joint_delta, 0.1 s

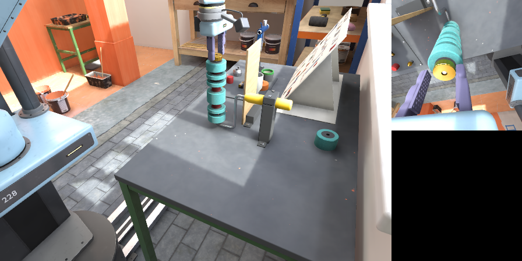R joints -28 42 32 76 -46 81 -137, 477 425 239, 0 0 -100, -8 -100 0, 42. Torso joints 467. Camera 759 -153 452, -42 70 -58, 87 48 -5

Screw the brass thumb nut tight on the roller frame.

R502504504496497506474501
